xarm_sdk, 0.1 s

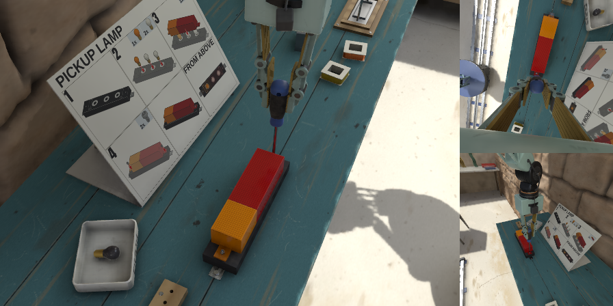R 827 401 208, 0 0 -100, 99 11 0, 32. Camera 623 1045 801, 28 -60 -75, -90 -43 0
arm.set_servo_cartesian([826.5, 401.2, 208.4, -180.0, -0.1, 96.4])
arm.set_gripper_position(153)

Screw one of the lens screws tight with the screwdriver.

arm.set_servo_cartesian([826.8, 401.3, 208.8, -180.0, -0.1, 116.9])
arm.set_gripper_position(109)
